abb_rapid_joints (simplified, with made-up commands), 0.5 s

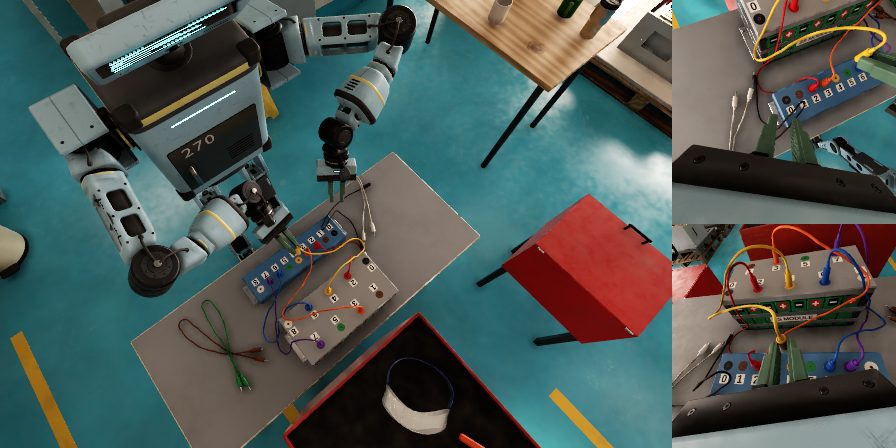R joints 88 13 -117 121 14 -90 112, 403 2 150, 79 14 -59, 19 -98 2, 11. L joints 112 59 -124 137 -126 51 -126, 366 193 186, 37 -27 -89, -59 -80 0, 19. Torso joints 513. Base. Camera 734 -132 1149, -29 26 -92, 63 77 2
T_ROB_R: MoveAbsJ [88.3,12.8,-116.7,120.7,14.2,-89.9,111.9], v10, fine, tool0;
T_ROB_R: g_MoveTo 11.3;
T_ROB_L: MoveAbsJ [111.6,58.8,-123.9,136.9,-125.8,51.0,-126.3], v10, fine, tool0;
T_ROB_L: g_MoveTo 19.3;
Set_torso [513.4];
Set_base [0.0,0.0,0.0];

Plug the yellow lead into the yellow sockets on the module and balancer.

T_ROB_R: MoveAbsJ [82.7,11.2,-121.2,113.8,7.9,-86.4,114.6], v150, fine, tool0;
T_ROB_R: g_MoveTo 0.0;
T_ROB_L: MoveAbsJ [111.7,58.8,-123.9,136.9,-125.7,51.0,-126.3], v10, fine, tool0;
Set_base [0.1,0.0,0.0];
